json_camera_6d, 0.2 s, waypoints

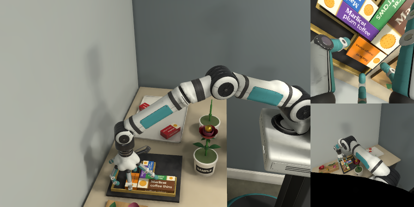R -114 318 1208, 3 83 56, -43 52 -74, 89, tips 0 -52 146, 113 -37 129, 31 43 147, -31 42 147, -113 -37 129. Base. Camera 1001, -3 -82 -57
{"arm": {"position": [-0.114, 0.318, 1.208], "rotation": [0.903, 0.222, -0.367, -0.429, 0.519, -0.740], "gripper": 0.089, "thumb": [0.000, -0.052, 0.146], "index": [0.113, -0.037, 0.129], "middle": [0.031, 0.043, 0.147], "ring": [-0.031, 0.042, 0.147], "little": [-0.113, -0.037, 0.129]}, "base": [0.000, 0.000, 0.000]}

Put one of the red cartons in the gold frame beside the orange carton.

{"arm": {"position": [-0.115, 0.291, 1.196], "rotation": [0.900, 0.257, -0.353, -0.436, 0.495, -0.752], "gripper": 0.082, "thumb": [0.000, -0.047, 0.147], "index": [0.113, -0.036, 0.129], "middle": [0.028, 0.039, 0.147], "ring": [-0.028, 0.038, 0.147], "little": [-0.113, -0.037, 0.129]}, "base": [0.000, 0.000, 0.000]}
